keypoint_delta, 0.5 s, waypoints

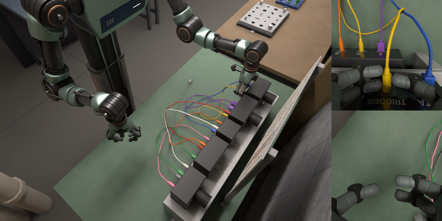R -177 783 402, 0 100 0, 98 0 19, 21, tips 0 -19 130, 12 19 130, -12 18 131. L 355 794 658, 2 100 -5, 66 2 75, 12, tips 0 15 129, 12 -13 130, -12 -14 130. Base. Camera 954, -1 82 57, 100 2 0

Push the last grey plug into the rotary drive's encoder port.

R500500500504500501495500499t500499500i500500500m500500500 L450473540495500515506499490t500504501i500495501m500496501 B500500500
